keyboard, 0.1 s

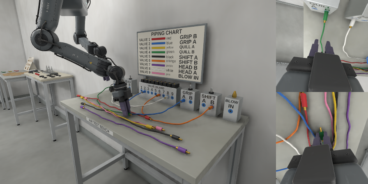R -66 323 785, 20 97 -14, -59 0 -80, 14. L -248 227 1239, 11 99 10, 70 -1 -72, 27. Base. Camera 344, -1 26 96, 100 3 0

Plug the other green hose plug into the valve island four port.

R> d2 r15 w4 q5 j1 x13
